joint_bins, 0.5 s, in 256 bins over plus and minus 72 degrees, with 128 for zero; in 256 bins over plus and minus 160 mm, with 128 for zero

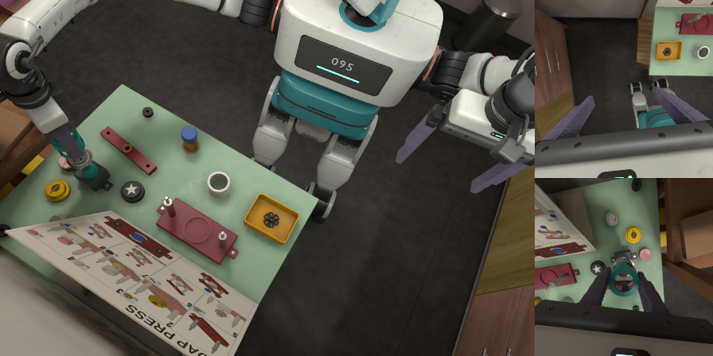R joints 123 57 -116 67 -75 99 34, 505 -475 1036, 0 0 -100, -46 -89 0, 54. L joints 157 41 -117 94 -41 107 -131, 350 225 1220, 0 0 -100, 0 -100 0, 128. Torso joints 327. Camera 745 -13 1758, -43 -5 -90, -36 92 12

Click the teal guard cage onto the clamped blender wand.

125 130 128 131 127 124 129 78 128 128 128 128 128 128 128 255 128
